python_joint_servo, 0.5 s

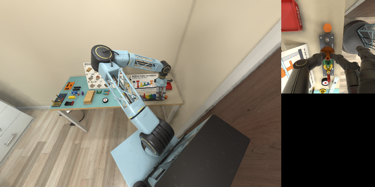R joints -8 62 -81 126 -112 -68 -70, 371 -392 917, -4 3 -100, -75 66 5, 8, tips 0 -18 175, 30 95 176, 0 13 177, -30 95 176. Torso joints 488. Base. Camera 0 155 1635, 50 -41 -77, -63 -78 0
arm.servo_j([-0.132, 1.084, -1.420, 2.192, -1.953, -1.191, -1.219])
arm.gripper.move(0.008)
arm.move_thumb(0.000, -0.018, 0.175)
arm.move_index(0.030, 0.095, 0.176)
arm.move_middle(0.000, 0.013, 0.177)
arm.move_ring(-0.030, 0.095, 0.176)
torso.move(0.488)
base.move(0.000, 0.000, 0.000)

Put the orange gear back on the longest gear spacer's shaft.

arm.servo_j([-0.126, 1.069, -1.408, 2.191, -1.963, -1.170, -1.323])
arm.gripper.move(0.000)
arm.move_thumb(0.000, -0.006, 0.170)
arm.move_middle(0.000, -0.006, 0.168)
